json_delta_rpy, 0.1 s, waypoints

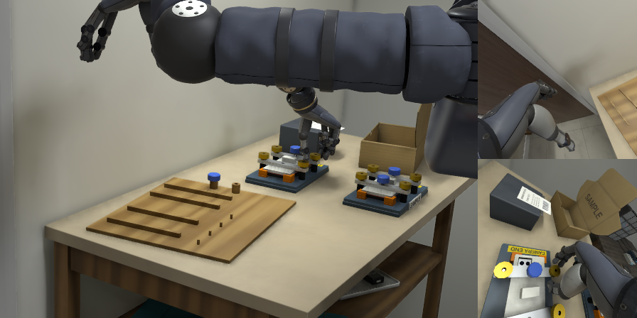R 418 -630 58, 0 0 -100, -61 -79 0, 37, tips 14 21 124, 24 72 125, 6 73 125, -10 40 64, -22 39 59. L 611 -4 357, 0 0 -100, -100 0 0, 96, tips 15 12 123, 21 -106 124, 4 -106 125, -13 -107 122, -28 -104 102. Base. Camera 72 1142 578, 28 -92 -29, -95 -30 6

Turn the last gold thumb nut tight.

{"right": {"position": {"x": 0.6, "y": -1.9, "z": 2.0}, "rotation": {"roll": -0.3, "pitch": 0.2, "yaw": 17.5}, "grip": 0.39, "thumb": {"thumb_x": -0.7, "thumb_y": 0.1, "thumb_z": -0.1}, "index": {"index_x": 0.5, "index_y": 0.5, "index_z": 0.0}, "middle": {"middle_x": 0.0, "middle_y": -0.2, "middle_z": -0.1}, "ring": {"ring_x": 0.0, "ring_y": 0.1, "ring_z": 0.7}, "little": {"little_x": 0.4, "little_y": 0.0, "little_z": -0.2}}, "left": {"position": {"x": 0.1, "y": -0.7, "z": 0.4}}}
